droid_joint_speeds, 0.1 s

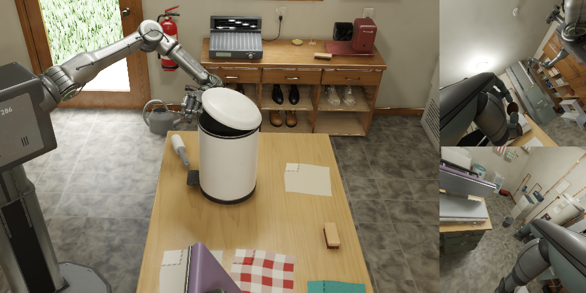R joints 67 58 85 54 -115 13, 689 -494 1487, 0 0 -100, 100 0 0, 114, tips 18 -13 147, 25 124 148, 5 125 149, -15 125 145, -33 123 122. L joints -40 97 82 20 89 58, 357 598 1262, 31 -75 -59, -30 51 -81, 14, tips 20 -33 129, 21 -77 129, 8 -54 75, -12 -51 66, -26 -50 61. Torso joints 908. Camera 1510 -324 2253, -57 55 -60, 69 72 1

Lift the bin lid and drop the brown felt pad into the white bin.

[0.00, 0.00, 0.00, 0.00, 0.00, 0.00, 0.00, 0.000, 0.000, 0.000, 0.000, 0.000, 0.000, 0.000, 0.000, 0.000, 0.000, 0.000, 0.000, 0.000, 0.000, 0.000, 0.76, -0.28, -0.54, -0.44, 0.19, 0.72, 1.00, 0.000, 0.000, 0.000, 0.000, 0.000, 0.000, 0.000, 0.000, 0.000, 0.000, 0.000, 0.000, 0.000, 0.000, 0.000, 0.000]
